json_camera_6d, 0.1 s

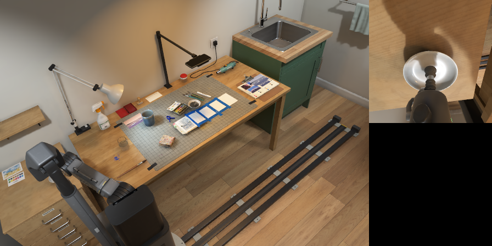R -824 350 1722, 11 72 69, 81 -47 35, 0. Base. Camera 1344, -11 -72 -69
{"arm": {"position": [-0.824, 0.350, 1.722], "rotation": [-0.574, -0.518, 0.635, 0.811, -0.466, 0.353], "gripper": 0.000}, "base": [0.000, 0.000, 0.000]}

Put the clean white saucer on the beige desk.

{"arm": {"position": [-0.818, 0.330, 1.703], "rotation": [-0.574, -0.518, 0.635, 0.811, -0.467, 0.353], "gripper": 0.000}, "base": [0.000, 0.000, 0.000]}
